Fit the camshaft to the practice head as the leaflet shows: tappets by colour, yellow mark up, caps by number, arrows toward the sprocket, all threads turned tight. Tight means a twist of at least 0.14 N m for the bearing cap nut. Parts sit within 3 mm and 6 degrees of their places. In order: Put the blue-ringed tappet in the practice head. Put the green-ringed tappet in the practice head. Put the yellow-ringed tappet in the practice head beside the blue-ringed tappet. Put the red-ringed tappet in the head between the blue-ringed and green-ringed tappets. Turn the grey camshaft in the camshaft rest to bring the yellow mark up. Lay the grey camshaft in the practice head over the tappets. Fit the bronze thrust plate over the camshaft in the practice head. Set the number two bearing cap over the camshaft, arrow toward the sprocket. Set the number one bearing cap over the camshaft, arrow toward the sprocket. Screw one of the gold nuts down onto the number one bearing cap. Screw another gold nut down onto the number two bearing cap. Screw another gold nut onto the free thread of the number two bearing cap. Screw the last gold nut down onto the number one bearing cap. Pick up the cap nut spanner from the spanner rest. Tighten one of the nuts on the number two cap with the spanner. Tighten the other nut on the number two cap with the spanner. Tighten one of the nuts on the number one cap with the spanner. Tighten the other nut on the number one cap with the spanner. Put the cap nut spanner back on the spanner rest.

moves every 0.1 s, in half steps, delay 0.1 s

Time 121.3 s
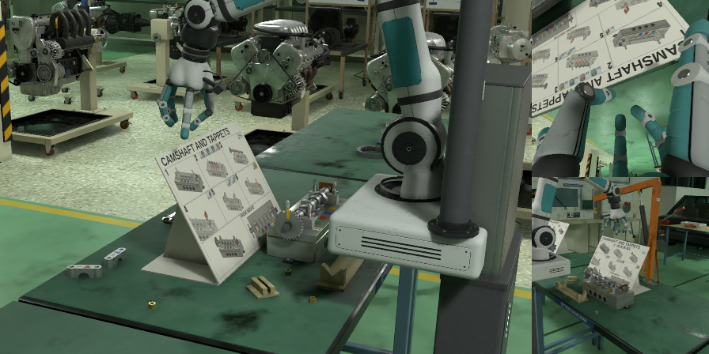C517 R451593652481598509404480518034t500475647i612463630m515520646r485521647l387463629e556504616

R403568445489518483500
R416590456494510487500
R432606466495504492500
R444616473496500494500
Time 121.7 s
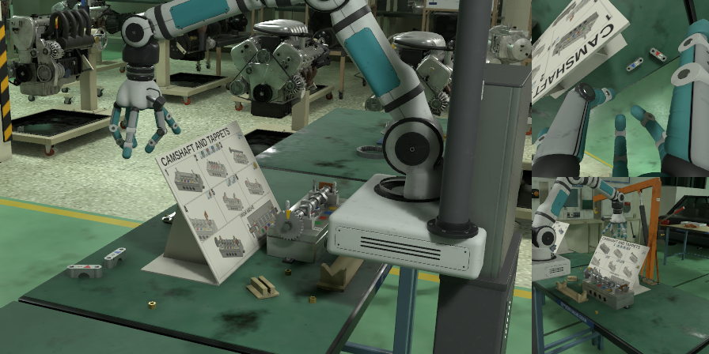C517 R430607640496600503406495534034t500475647i612463630m515520646r485521647l387463629e529516618

R458622476
R467626473498498499500
R478624473
R486614475
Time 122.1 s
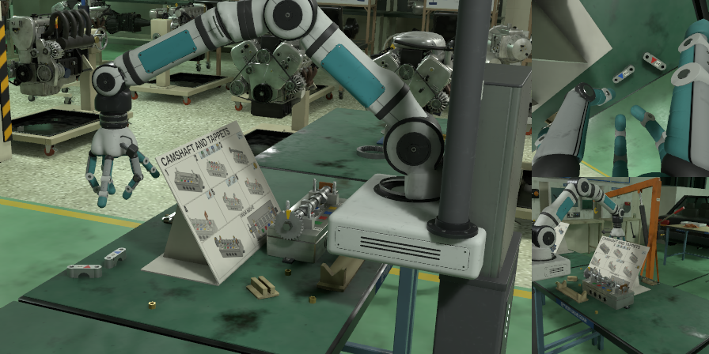C517 R419633633500600501406500534034t500475647i612463630m515520646r485521647l387463629e512530618

R495590483499500502500
R502562494
R503530499
hold
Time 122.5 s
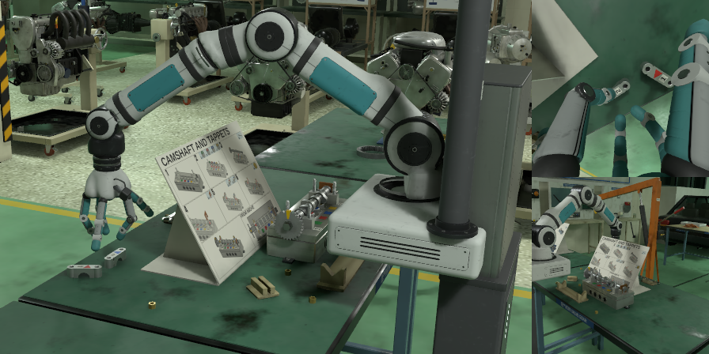C517 R417653629500600501406500534034t500475647i612463630m515520646r485521647l387463629e505539618

hold
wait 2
R503498503
R505498504
hold
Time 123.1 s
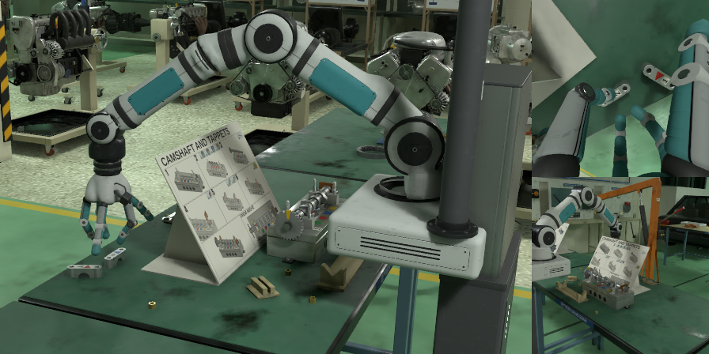C517 R417654629500600500406500534034t500475647i612463630m515520646r485521647l387463629e505540618

hold
R503520499500498500500
R503542497498496499500
R503550497498496499500
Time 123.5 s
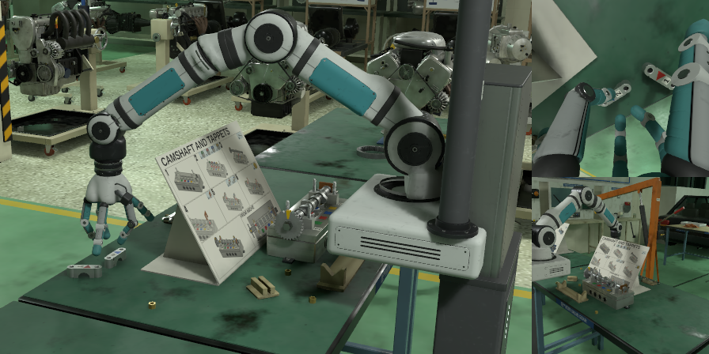C517 R417656629500600500406500534034t500475647i612463630m515520646r485521647l387463629e504540618

R502540501
R502522501
R502506501
hold
